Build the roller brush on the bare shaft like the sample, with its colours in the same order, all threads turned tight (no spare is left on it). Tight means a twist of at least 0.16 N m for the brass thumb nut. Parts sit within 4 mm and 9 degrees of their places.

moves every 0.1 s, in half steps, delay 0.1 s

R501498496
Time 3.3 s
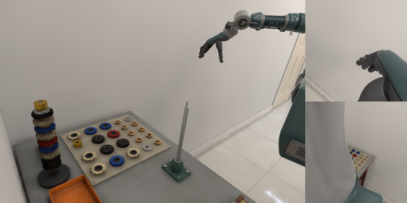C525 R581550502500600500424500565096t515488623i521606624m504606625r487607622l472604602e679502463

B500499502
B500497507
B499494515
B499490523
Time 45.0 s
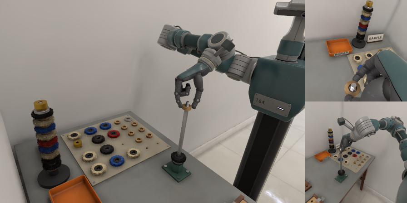C525 R532565387500591458400500500015t515525624i515566625m507544568r490541560l479541555e523527482

R504554501
R504566501e494526500
R504576501e494526499
R504582501e490538498
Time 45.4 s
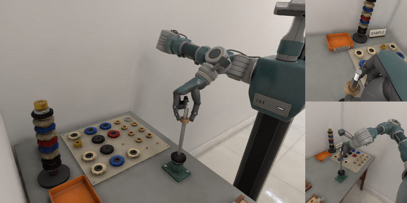C525 R532578387500591458400500500015t515525624i515566625m507544568r490541560l479541555e522532481

R504582499e489544493
R502582500t499504499e494540490
R502580500
R502578500
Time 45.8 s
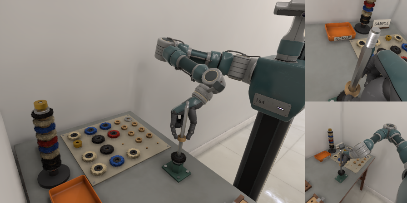C525 R532597386500591458400500500015t515525624i515566625m507544568r490541560l479541555e520540479

R504574501
R504558501
R502540500
R502520500
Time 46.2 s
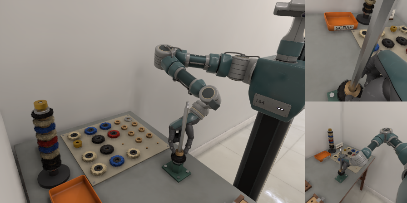C525 R532610386500591458400500500015t515525624i515566625m507544568r490541560l479541555e519549477

hold
hold
Rt500502500i501498500
R502498499t499500500i500499500
Rt500499500i500501500
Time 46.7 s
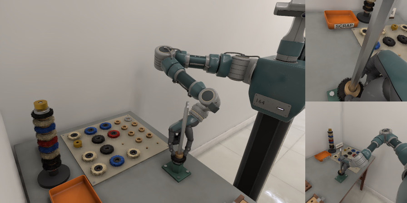C525 R532613386500591458400500500015t515525624i515566625m507544568r490541560l479541555e519550477

R501498502t500498500i500502500
R502494517t500497500i500502500
R498490534t500497500i500503500
R481490553t500492500i500509500m500500502r500500502l500500502e520494577
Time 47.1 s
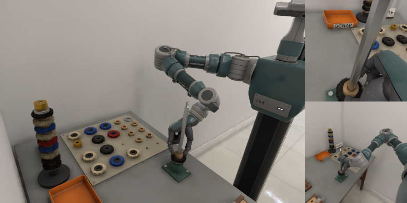C525 R531613387500591458400500500018t515523624i515568625m507544568r490541560l479541555e519550478

R457490564t500487500i499515500l500498503e532494601
R435492560t500483500i499518500m500500505r500500502e540494603
R418496547t500485500i500516500r500500502l500499503
R406500530m500500503r500500502
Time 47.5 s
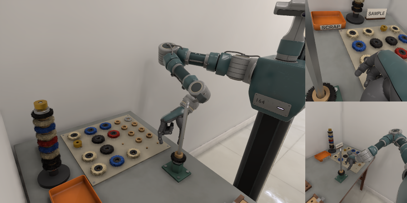C525 R522610400500591458400500500039t515509624i515583626m506544571r490541562l479539557e525549498

R401500516r500500502
R399502510500502500500m500500501r500500502
R399502508
R399504508r500499501
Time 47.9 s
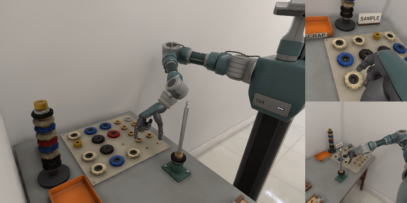C525 R504611405500591458400500500053t515500624i515593625m506544573r490541565l478539559e530549506

R402504506
R402502506
R404506505e487492476
R419524504
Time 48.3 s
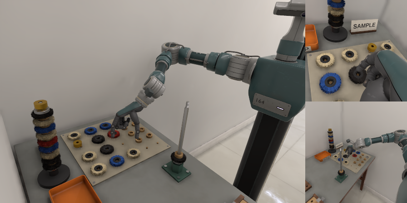C525 R481612406500591458400501501053t515500624i515593625m506544574r490540566l478539559e528549504

R437542505
R466546504
R489536501
R502520500
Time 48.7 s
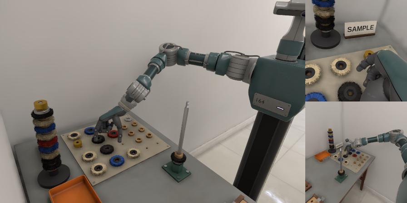C525 R463620407500591458400501501053t515500624i515593625m506544574r490540566l478539559e525550498

R504506499
hold
hold
R502510499t500504500i500498500
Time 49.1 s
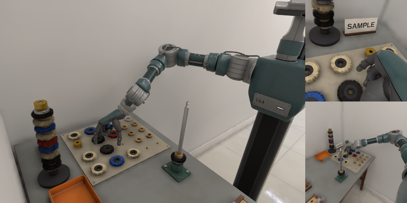C525 R463622407500591458400500501053t515500624i515593625m506544574r490540566l478539559e525551497

R500522498t500506500i500495500
R500528500
R500526500t500501500i500499500
R502518500t500506500i500495500m500500499r500500499
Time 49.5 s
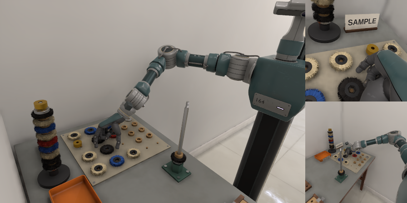C525 R463626407500591458400500501046t515505624i515589625m506544574r490540566l478539559e524552496

R504510501t500502500i500498500m499500500r500501500
Rt500504500i500497500r500501500
Rt500499500i500501500m500500501r500500501
R502502499
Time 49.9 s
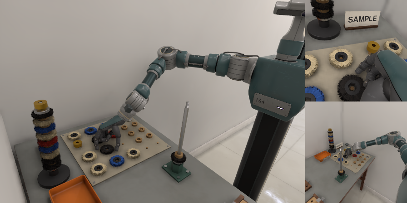C525 R463629407500591458400500501042t515508624i515586625m506544574r490540566l478539559e524554495

hold
Rt500502500i500498500
Rt500505500i500495500
R502500499500498500500
Rt500505500i500495500
Ri500495500
R504500501t500504500i500495500
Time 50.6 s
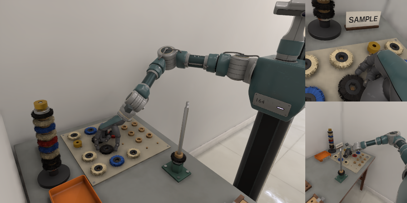C525 R463629407500591458400500500036t516512624i515582625m506544574r490540566l478539559e524554495

Rt499500500i500499500
Rt500504500i500495500m500500498r500500498l501500499
R502498500t500507499i500492499m500500497r500500497l501500497
R502488500m500500497r500500497
R502470499500502500500t500509499i500492499m500500497r500500497l501500497
R507440498m500500497r500500497
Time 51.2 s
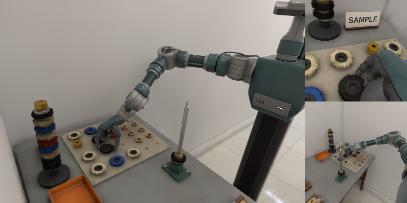C525 R463628407500591458400500500034t515513624i515580625m506544571r490540563l479539557e524553496

R514418495m500500497r500500497l500501498
R527406492m500500497r500500497l500500498e510468519
R543404486e509468515
R558410482m500500497r500501498l500501498
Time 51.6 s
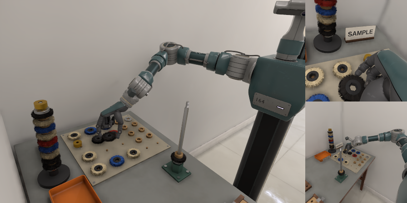C525 R465613407500591458400500501034t515513624i515580625m506544568r490540560l479540554e526548500

R569418478
R574418477
R576420478m500501498r499501499l500501499
R576420478
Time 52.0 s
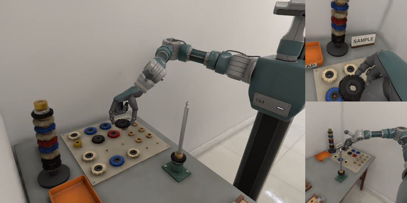C525 R481592402499591458400500501034t515513624i515580625m506544565r490541558l479541552e528543503

R574420475
R574420475r500501499e500462485
R576422476e499460481
R578422476e498462477
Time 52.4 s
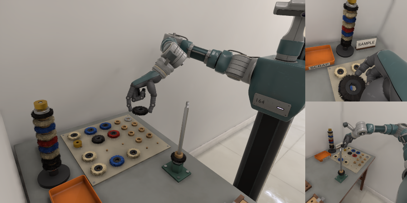C525 R495577398499591458400500501034t515513624i515580625m506545563r490542557l478541552e528537501

R578424476
R583432473
R590446471
R594466472
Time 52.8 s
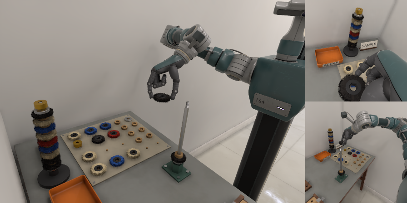C525 R515559392499591458400500501034t515513624i515580625m506545563r490542557l478541552e527528494

R589484473e501458455
R571498479
R549502487
R524502494
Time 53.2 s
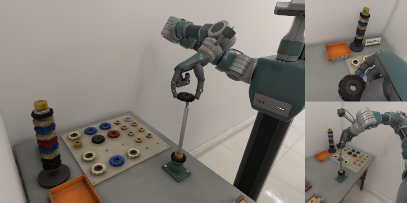C525 R530557387499591458400500501034t515513624i515580625m506545563r490542557l478541552e527519484

R509500498
hold
hold
R498498500
R494500499
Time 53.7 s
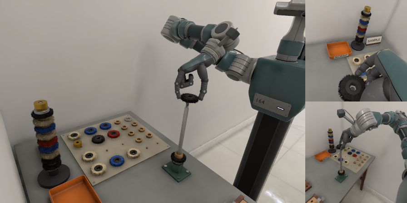C525 R533557386500591458400500501034t515513624i515580625m506545563r490542557l478541552e527518483

R496502499
R500506500
R504516501
R504526499
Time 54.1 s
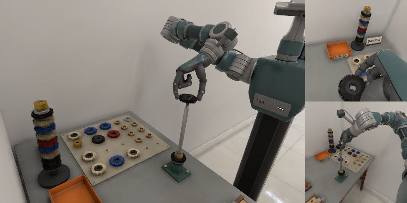C525 R532558386500591458400500501034t515513624i515580625m506545563r490542557l478541552e527519483

R504528499
R504528499
R504530501
R502534500
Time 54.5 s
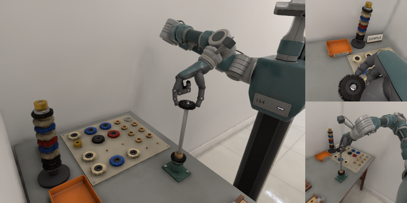C525 R532564386500591458400500501034t515513624i515580625m506545563r490542557l478541552e526522482

R502550500
R504568501
R504582499e487532493
R502588499e488534489
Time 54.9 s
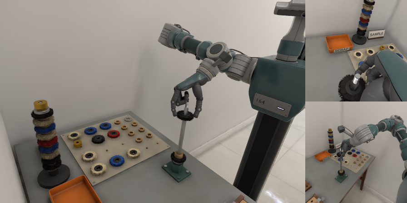C525 R532575386500591458400500501034t515513624i515580625m506545563r490542557l478541552e524527481

R504588501e486540490
R504588501e487542486
R504588501
R504584499
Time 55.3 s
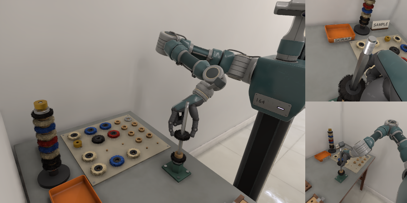C525 R532592386500591458400500501034t515513624i515580625m506545563r490542557l478541552e521535478

R502566500
R502546500
R504524501
hold
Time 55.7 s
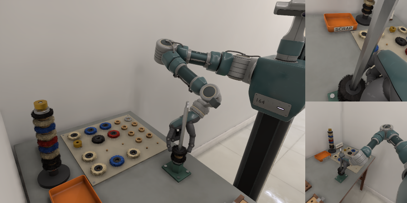C525 R532609386500591458400500501034t515513624i515580625m506545563r490542557l478541552e519543475

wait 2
Rt499504500i500496500
Rt499500500i500500501
R502498499t500499500i500501500
Rt500498500i500501500
Rt500498500i500502500
R501498502t500497500i500503500
R501494519t500493500i500506500m500499504r500498502l500499502
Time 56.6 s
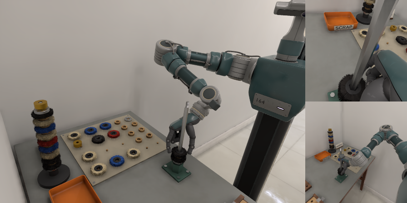C525 R532610386499591458400500501038t515511624i515583625m506545563r490542557l478541552e519543474

R497490536t500494500m500499507r500499504l501497503
R480490557m500499507l501498505
R458492568m500500506r500500502l500500504
R440494574i500501500m500500504r500500502l500500503e546506621
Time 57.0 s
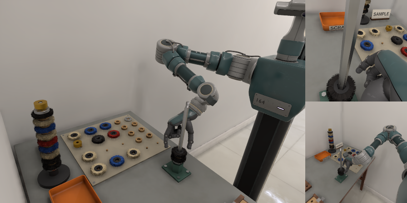C525 R531609392500591458400500501046t515505624i515588625m506544569r490541560l479539554e521544485

R432498574r500500502
R425504570r500500502l500500502
R421510567r500500502l501500502
R419512566502500500500r500500502
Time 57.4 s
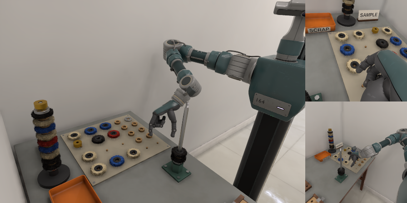C525 R515609410500591458400500501047t515504624i515589626m506544574r490541563l478539558e532547510

R424514564r500500502
R437530554
R451546541r500499501
R473548524
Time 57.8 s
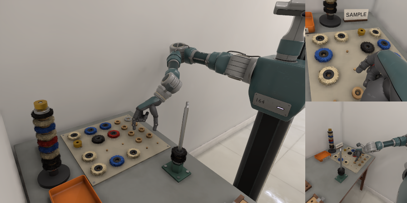C525 R498613423500591458400501501047t515504624i515589625m506544574r490541565l479539560e542552522

R491540510
R501522502
hold
hold
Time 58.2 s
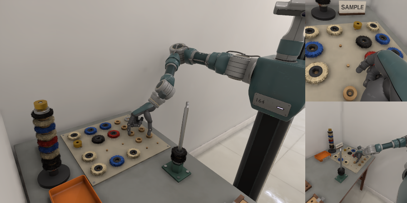C525 R494622427500591458400500501047t515504624i515589625m506544574r490540566l479539560e542553522

R502510499t500504500i500498500
R500522498t500509500i500492500
R500530500t500513500i500489500
R500530500t500512500i500489500
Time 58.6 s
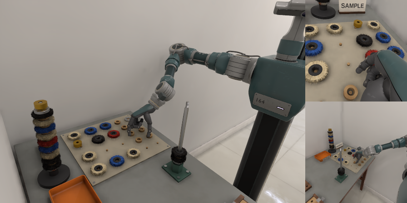C525 R494624426500591458400500501042t515508624i515586626m506544574r490540566l479539560e541553521

R502522500t500502500i501498500
R502512499t500506499i501494499m500500498r500501498l500500498
R504504499t500501500i500496500m500500501r500500501l500501500
Rt500498500i499500500m500500501r500500501l500500501
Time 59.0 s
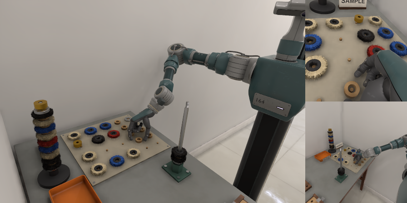C525 R493629426500591458400500501027t515518624i516577625m506544573r490540565l479539559e539553520

Rt500503500i500496500m500500501r500500501l500500501
Rt501509499i501491499m500500497r500500497l500500497
Rt500508499i500492499l501500497
Rt500504500m500500497r500500497
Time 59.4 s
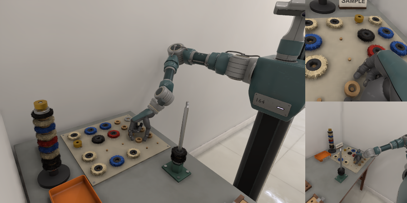C525 R494629426500591458400500501023t515520624i515573625m506544574r490540566l479539560e539553520

R502498499500498500500m500500497r500500497l501500498
Rm500500497
Rt500502500i500498500r500501498l500501498
hold
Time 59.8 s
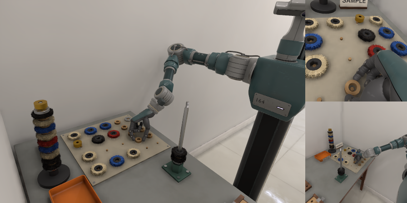C525 R494630426500591458400500500016t516525624i515568625m506544568r490540561l479539555e539553520

hold
Rt500503500i501497500
hold
hold
R502498500t500504499i500496499
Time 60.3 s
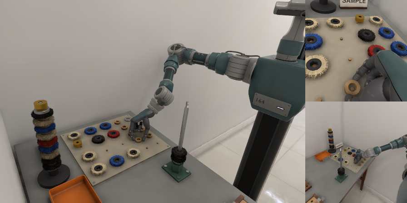C525 R494629426500591458400500500015t516526624i516567625m506544568r490541560l479540554e539553520

R502486500
R502468499500502502500
R505442497
R508420494
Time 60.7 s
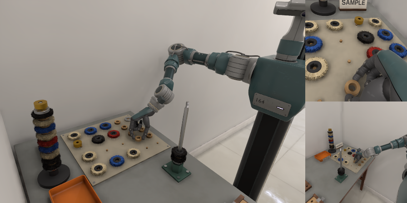C525 R493627426500591458400500500014t516526624i516567625m506544568r490541560l479540554e540553521

R517406484
R525400475
R533400465
R541404459
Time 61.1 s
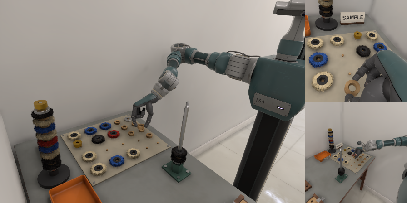C525 R497607423499591458400500501014t516526624i515567625m506544568r490541560l479540554e543552523

R544408455
R544408455
R544408455i500495499
R546408456t500505499m500500499
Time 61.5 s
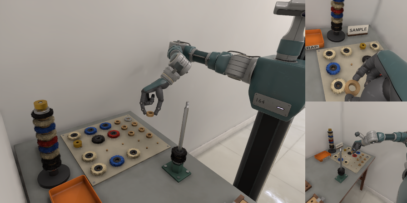C525 R505586414499591458400499501014t516526624i515567625m506544568r490541560l479540554e537547517

R547408454498500500500r500501499
R547410452l500500499e476446449
R552418447
R560432441t500504499
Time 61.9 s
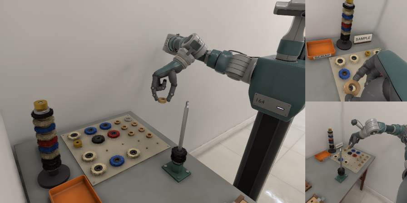C525 R515567405499590457400500501014t515526624i515567625m506544567r490542560l479540554e531537506

R566456436i501496500
R566478436l500500501
R552494449m500500501r499500501
R537502466i500495499e496476458
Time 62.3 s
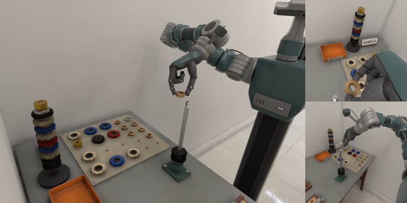C525 R529556391499591458400499501014t515526624i515567626m506543567r490542560l479540554e526525488

R520504484t499504500
hold
hold
R502498499t501504499
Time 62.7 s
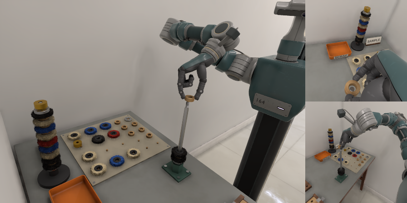C525 R533557387499591458400500501014t515526624i515567626m506543568r490542560l478540555e526521482

R502498499
R498498500
R494500500
R496504501500500498500
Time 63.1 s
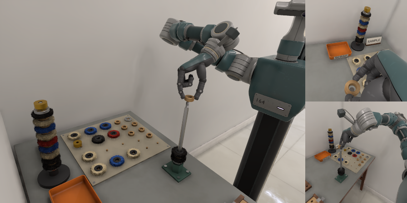C525 R533557387499591457400500501014t515526624i515567626m506543568r490542560l478540555e526521482

R500506500
R504514499
R504524499
R504528501
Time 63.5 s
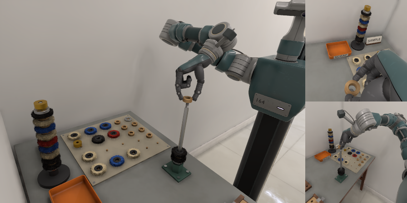C525 R532558387500591458400501501014t515526624i515567626m506543568r490542560l478540555e525522483

R504526501
R504528499
R502532499
R502546500
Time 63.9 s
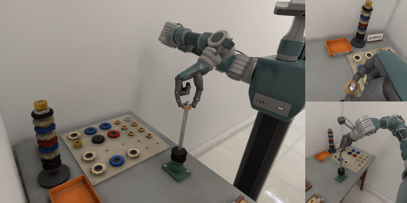C525 R532565387500591458400501501014t515526624i515567626m506543568r490542560l478540555e524525482

R504562501
R504574499e491528496
R504580499
R504584501
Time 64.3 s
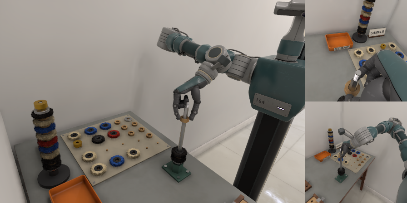C525 R532575387500591458400501501014t515526624i515567626m506543568r490542560l478540555e522530481

R504586501
R504582501
R504578499
R504562499e494526490
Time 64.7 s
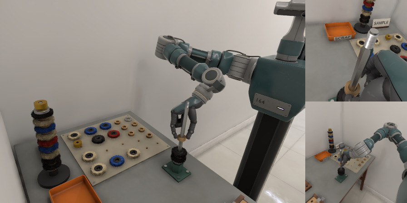C525 R532594387500591458400501501014t515526624i515567626m506543568r490542560l478540555e520539479

R502542500t499504499
R502520500
R504506501
hold
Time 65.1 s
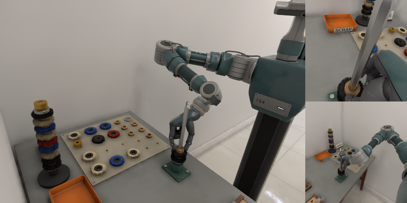C525 R532607387500591458400500501014t515526624i515567626m506543568r490542560l478540555e519544477

hold
R502500499
Rt500503499i501496499
R502498500t500501500i500499500
Rt500499500i500501500
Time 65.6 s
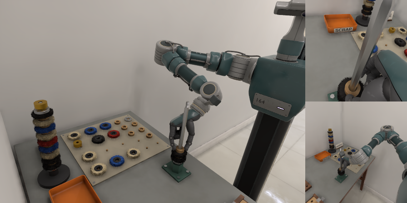C525 R532607387500591458400500501015t514526624i515567625m506543568r490542560l478540555e519544477

Rt500499500i500502500
R503496503t500498500i500502500
R502494515t500498500i500503500
R498492532t501494500i500506500m500500502r500500501l500500501
